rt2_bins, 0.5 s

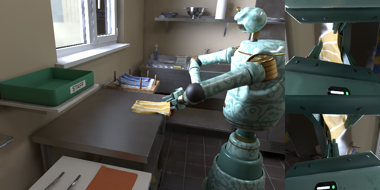R 501 -59 900, 88 16 -44, 43 7 90, 3. L 510 -3 909, 82 -37 -44, -40 19 -90, 62. Base. Camera 358 1249 1413, 23 -91 -34, -97 -25 3

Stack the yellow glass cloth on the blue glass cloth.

0 128 128 128 128 128 128 255 132 156 133 127 127 167 150 128 128 128
